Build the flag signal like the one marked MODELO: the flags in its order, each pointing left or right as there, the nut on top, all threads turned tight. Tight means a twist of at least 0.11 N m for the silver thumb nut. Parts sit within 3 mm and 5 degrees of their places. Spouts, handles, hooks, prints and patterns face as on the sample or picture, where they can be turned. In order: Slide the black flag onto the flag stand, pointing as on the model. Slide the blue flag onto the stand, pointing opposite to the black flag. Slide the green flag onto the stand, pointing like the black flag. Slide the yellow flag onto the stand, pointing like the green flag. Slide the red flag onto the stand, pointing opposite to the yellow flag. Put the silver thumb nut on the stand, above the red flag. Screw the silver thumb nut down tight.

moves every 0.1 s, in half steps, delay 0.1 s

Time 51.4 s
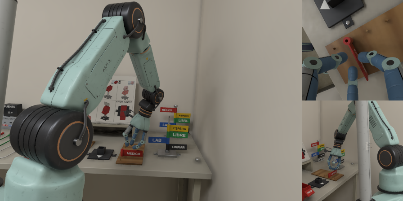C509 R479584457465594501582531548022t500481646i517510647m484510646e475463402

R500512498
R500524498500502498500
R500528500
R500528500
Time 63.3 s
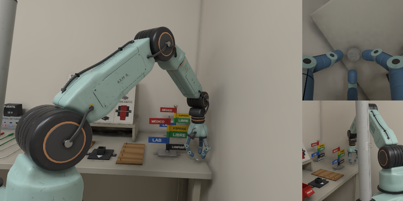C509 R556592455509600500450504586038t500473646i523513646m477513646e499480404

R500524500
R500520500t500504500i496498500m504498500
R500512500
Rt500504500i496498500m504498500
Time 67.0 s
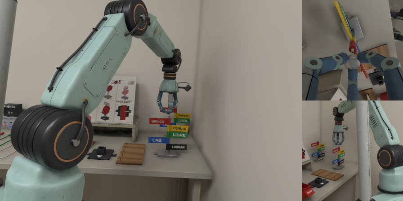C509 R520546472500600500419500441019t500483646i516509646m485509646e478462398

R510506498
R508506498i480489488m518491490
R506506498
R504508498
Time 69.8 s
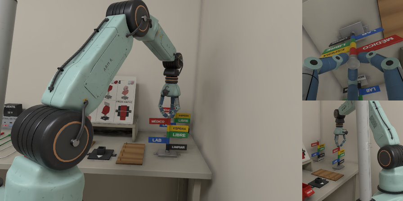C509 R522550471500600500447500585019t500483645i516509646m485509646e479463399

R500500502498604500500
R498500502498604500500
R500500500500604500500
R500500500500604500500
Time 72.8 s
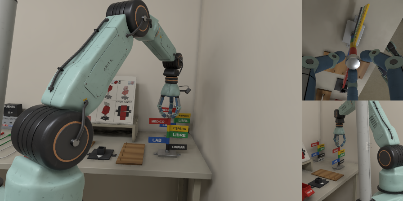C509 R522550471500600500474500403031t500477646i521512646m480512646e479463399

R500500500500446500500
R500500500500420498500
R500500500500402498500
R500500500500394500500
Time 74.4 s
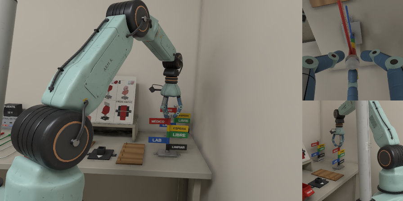C509 R522550471500600500558500581032t500476647i521512646m479513647e479463399

R500500500500392500500
R500500500500392500500
R500500500500392500500
R500500500500394500500
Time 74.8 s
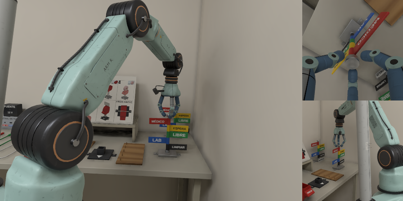C509 R522550471500600500481500598032t500476647i521512646m479513647e479463399

R500500500500394500500
R500500500500392500500
R500500500500392500500
R500498500502394500500
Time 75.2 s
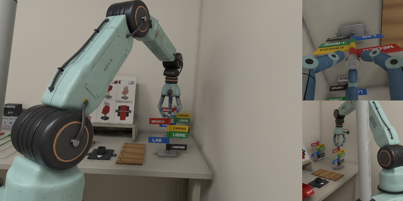C509 R522550471500600500416500555032t500476647i521512646m479513647e479463399

R500498500502394500500
R500500500500392500500
R500502500500394498500t500505500i496498500m505497500
R500500500500412500500
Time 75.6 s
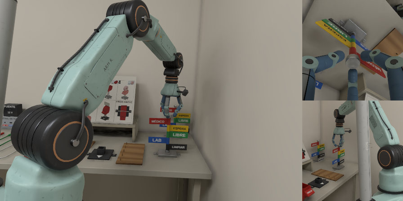C509 R522550471500600500403500477032t500476647i521512646m479513647e479463399

R500498500500430500500t500505500i496498500m505497500
R500500500500460500500t500505500i496498500m505497500
Rt500505500i496497500m501499499
Rt500501499i499499499m503499498
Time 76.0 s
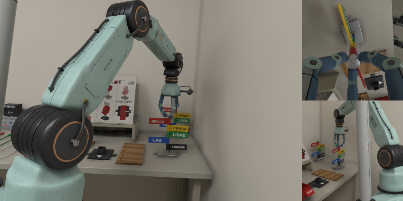C509 R522550471500600500426500432023t500481647i517511647m483510647e479463399

Rt500506496i491494495m511495494
Rt500512494i485491491m518491491
Rt500511495m516492492
R502498500500504500500t500512494i485491491m517491491
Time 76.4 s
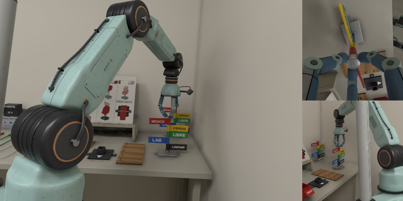C509 R522550471500600500427500432020t500483646i516510646m484509646e479463399

R502498498500526500500t500513493i483490490m518491490
R502498498500554500500i482489490m519490490
R502498498500580500500t500515492i480488488m521489487
R500498498500600500500t500517491i477487486m523487485
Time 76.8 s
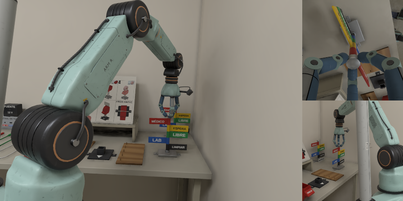C509 R522550471500600500415500448019t500483646i516509646m485508646e479463399

R500498498500606500500t500518490i475487484m525486484
R500498498500608500500
R500498498498610500500
R500498498498610500500m524487485
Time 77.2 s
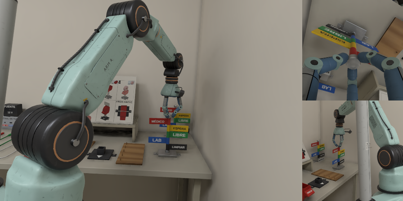C509 R522551471500600500402500521018t500484645i516509646m485508646e479463399

R500498498500608500500
R498498498500606500500
R498498498500608500500
R498498498500608500500
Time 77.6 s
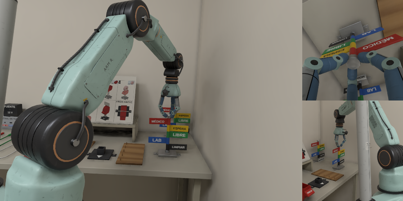C509 R522551471500600500448500585018t500484645i516509646m485508646e479463399

R498498500500608500500
R498498500500606502500
R498498500500608502500
R498498500498608500500
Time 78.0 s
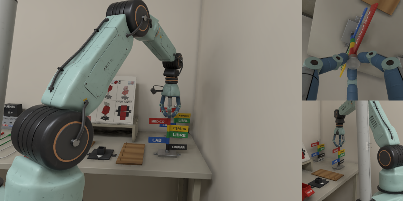C509 R522551470500600500526499597018t500484645i516509646m485508646e479463399

R498498502498608500500m525488485
R498498502500606500500
R498498502502606500500
R500498502500606500500
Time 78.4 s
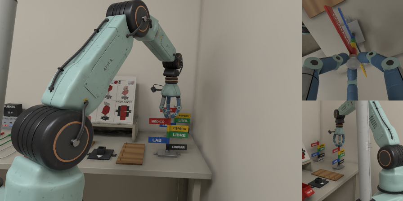C509 R522551470500600500587500548018t500484645i516509646m485508646e479463399

R500498502500608502500
R500498502500608500500
R500498502500608500500
R500498502500606500500
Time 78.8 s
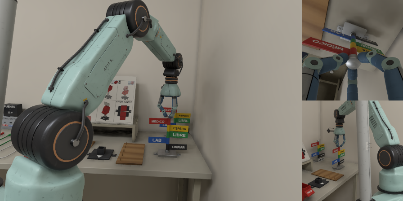C509 R522551470500600500595500470018t500484645i516509646m485508646e479463399

R502498502502606500500
R502498502500608500500
R502498502500608500500
R502498502500606500500
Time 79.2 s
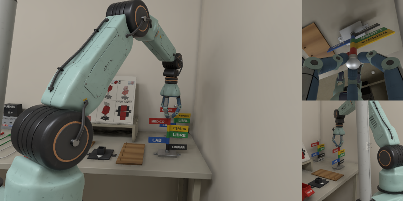C509 R521551471500600500546500411018t500484645i516509646m486508646e479463399

R502498500500590500500
R502498500500568500500t500514493i480490489m519491489
R502498500500540500500t500505498i493496497m507497497
Rt500499500i501500500m499500500
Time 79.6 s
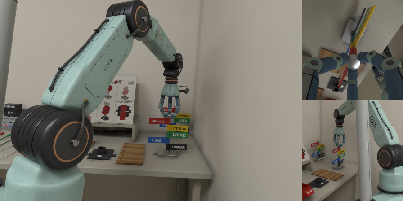C509 R522551471500600500481500402018t500484645i516509646m485508646e479463399

Rt500497500i502502500m497501500
Rt500496500i503502500m497502500
hold
Rm499501500
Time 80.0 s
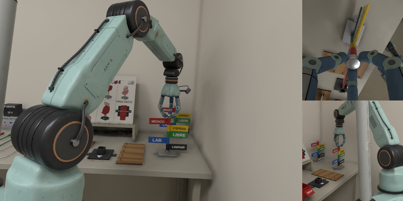C509 R522550471500600500475500403025t500480646i518510646m482510647e479463399

Rm498501500
Rt500498500m498501500
Ri501501500m498501500
Rt500498501
hold
R500500500500496500500t500499500
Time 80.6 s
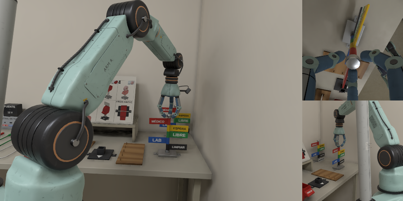C509 R522550471500600500475500403031t500477646i521512646m479512647e479463399

R500500500500474500500t500499500
R500500500500446500500
R500500500500420500500
R500500500502402500500
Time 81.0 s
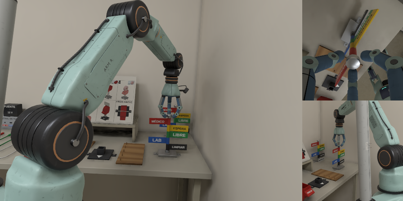C509 R522550471500600500503500400032t500476647i521512646m479512647e479463399

R500500500502396500500
R500500500500394498500
R500500500500392498500
R500500500500390500500
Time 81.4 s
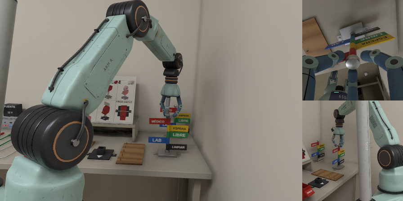C509 R522550471500600500572500431032t500476647i521512646m479512647e479463399

R502500500500392500500
R502500500500392500500
R500500500500394500500
R500500500500394500500
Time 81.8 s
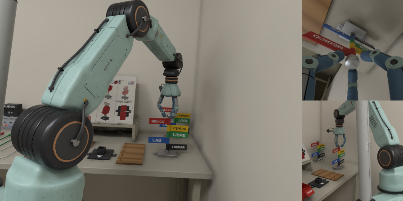C509 R522550471500600500600500505032t500476647i521512646m479512647e479463399

R500500500500392500500
R500500500500392500500
R500500500500392500500
R500500500500394500500
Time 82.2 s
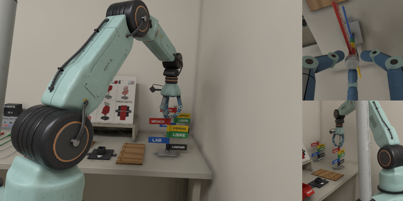C509 R522550471500600500565500576032t500476647i521512646m479512647e479463399

R500500500500394500500
R500500500500392500500
R500500500500392500500
R500500500500394500500
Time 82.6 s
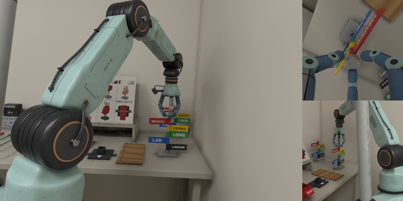C509 R522550471500600500491500600032t500476647i521512646m479512647e479463399

R500500500500392500500
R500500500500394500500
R500500500500392500500
R498500500500392500500
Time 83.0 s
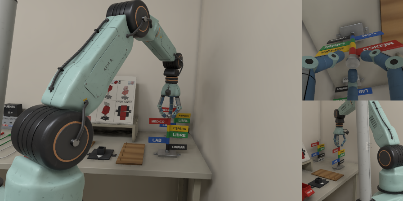C509 R522550471500600500422500563032t500476647i521512646m479512647e479463399

R498500500500394500500
R500500500502394500500
R500500500502392500500
R500500498500394498500t500505500i496498500m505497500
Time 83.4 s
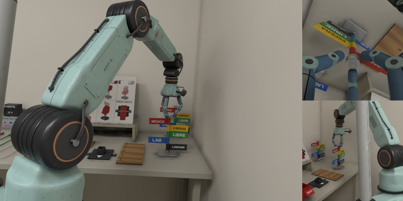C509 R522550471500600500401500487032t500476647i521512646m479512647e479463399

R500500500500410498500
R500500500500432500500t500505500i496498500
R500500500500462500500t500505500i496498500m505497500
R500500500500488500500t500505500i496497500m501500500
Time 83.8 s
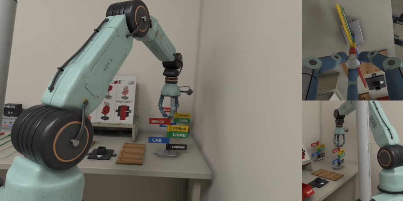C509 R522550471500600500426500433023t500480647i517510647m483510647e479463399

Rt500504498i496497498m506497497
Rt500511494i486491492m515491491
Rt500518490i478486485m524486485
Rt500520489i476485484m525486483
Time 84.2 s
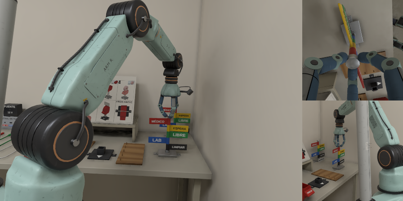C509 R522551471500600500427500432019t500482646i515510646m485509646e479463399

R502498500500504500500m524486484
R502498500500526500500i478486485
R502498500500554500500
R502498500500580500500m523485484
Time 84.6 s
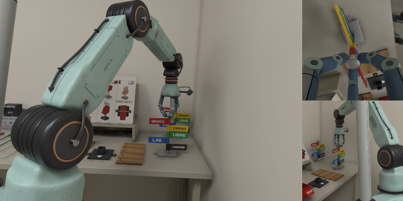C509 R522551471500600500418500442018t500483646i515509646m486509646e479463399

R502498500500598500500
R502498500500606500500
R502498500500608500500
R502498500500608500500
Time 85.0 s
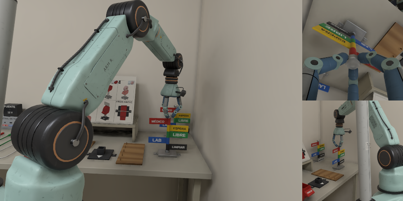C509 R522551471500600500401500511018t500483646i515510646m486509646e479463399

R502498500500608500500
R502498500500608500500t500518490m522484484
R502498498500610500500
R502498498500608500500
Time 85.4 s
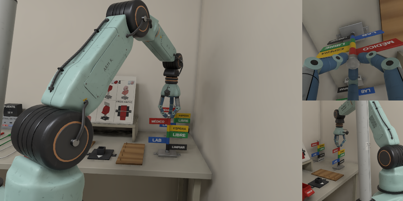C509 R522551471500600500439500579018t500483646i515509646m486509646e479463399

R502498498500608502500
R502498498500608502500
R502498498498608500500
R502498498498608500500
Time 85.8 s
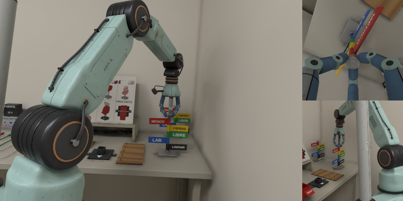C509 R522551471500600500515500599018t500483646i515509646m486509646e479463399

R500498498500608500500
R500498498500608500500t500519490m521484485
R500498498500608500500
R500498498500608500500
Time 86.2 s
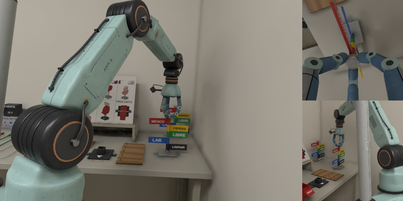C509 R522551470500600500582500557018t500483646i515509646m486509646e479463399

R500498498500606500500
R500498498500606500500
R500498498500608500500
R500498500500608500500
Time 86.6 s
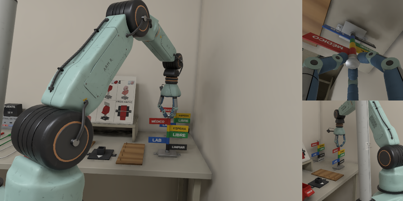C509 R522551470500600500598500481018t500483646i515509646m486509646e479463399

R500498500500608500500
R500498500500606500500
R500498500500606500500
R500498500500608500500
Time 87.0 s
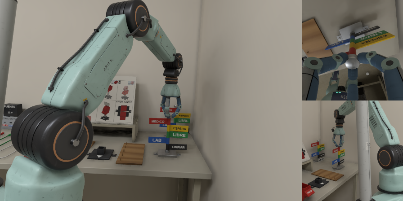C509 R522551470500600500555500416018t500482646i515509646m486508646e479463399

R500498500500606500500m521484485
R500498500500590500500
R500498500500568500500t500515493i483489490m516487490
R500498500500538500500t500505498i494496497m506496497
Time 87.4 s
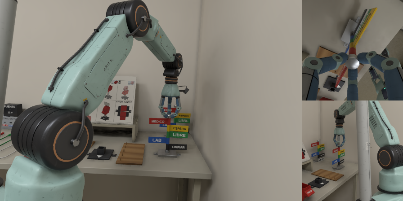C509 R522551470500600500486500401018t500482646i515509646m486508646e479463399

R500498500500514500500t500499500i501500500m499501500
Rt500497500i503502500m498502500
Rt500496500i504502500m497502500
hold
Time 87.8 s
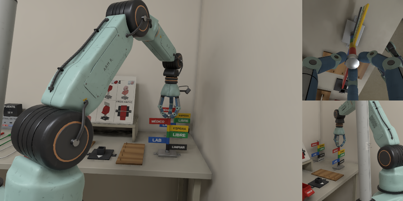C509 R522551470500600500475500403024t500480647i517510646m484510646e479463399

Rm497501500
Rt500498500m497501500
Ri501501500
Rm498501500
Ri501501500
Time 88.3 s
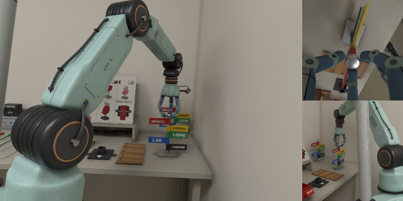C509 R522551470500600500475500403031t500476647i520512646m479512646e479463399

hold
R500500500500496500500
R500500500500474500500
R500500500500446500500
R500500500500420500500
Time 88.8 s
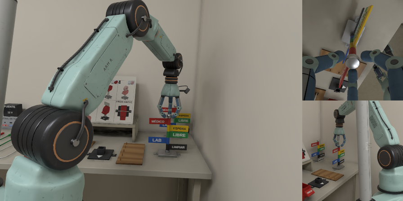C509 R522551470500600500488500401032t500476647i521512646m479512646e479463399

R500500500500402500500
R500500500500394500500
R500500500500392500500
R500500500502392500500
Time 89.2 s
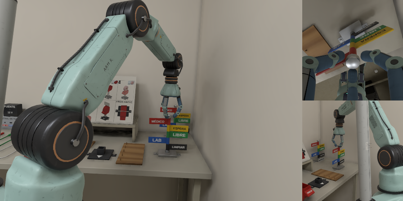C509 R522551470500600500558500418032t500476647i521512646m479512646e479463399

R502500500502392500500
R502500500500392500500
R500500502500394500500
R498500502500392500500
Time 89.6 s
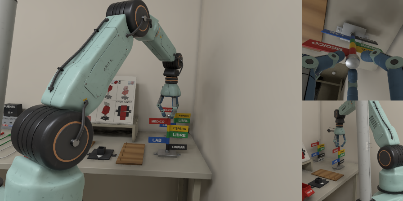C509 R522551470500600500599500485032t500476647i521512646m479512646e479463399

R500500500500392500500
R500500500500394500500
R500500500500394500500
R500500500500392500500
